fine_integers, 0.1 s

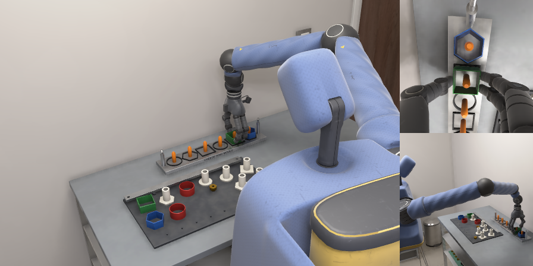R 942 -203 853, 0 1 -100, -99 -13 0, 51, tips 0 -38 176, 15 36 178, -15 36 178. Base. Camera -563 487 1822, 82 -29 -50, -36 -93 -6
94201,-20291,85333,-23578,20651,143,5127,0,-3767,17645,1517,3612,17803,-1517,3607,17817,0,0,0

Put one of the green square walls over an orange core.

94185,-20279,84880,-23570,20640,122,3658,0,-2809,17455,1517,2826,17630,-1517,2825,17692,-2,2,0
